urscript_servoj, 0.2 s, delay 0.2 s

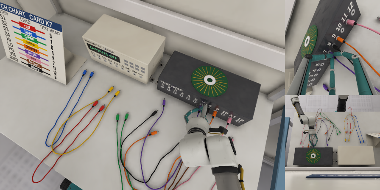R joints 120 70 -121 98 -118 38 45, 734 -390 59, 78 0 -63, -63 1 -78, 5, tips 0 -4 196, 10 4 199, -11 5 199. Torso joints 262. Base. Camera 386 -288 724, 40 21 -89, 47 -88 0
servoj([2.0952, 1.2191, -2.1072, 1.7137, -2.0509, 0.6580, 0.7918])
rq_move(248)
set_thumb([0.000, -0.004, 0.196])
set_index([0.010, 0.004, 0.199])
set_middle([-0.011, 0.005, 0.199])
set_torso([0.262])
set_base([0.000, 0.000, 0.0000])

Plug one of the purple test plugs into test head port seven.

servoj([2.0877, 1.2054, -2.1058, 1.6974, -2.0502, 0.6499, 0.7937])
rq_move(240)
set_thumb([0.000, 0.005, 0.194])
set_index([-0.016, -0.007, 0.188])
set_middle([0.014, -0.007, 0.188])
set_base([0.000, 0.000, 0.0007])
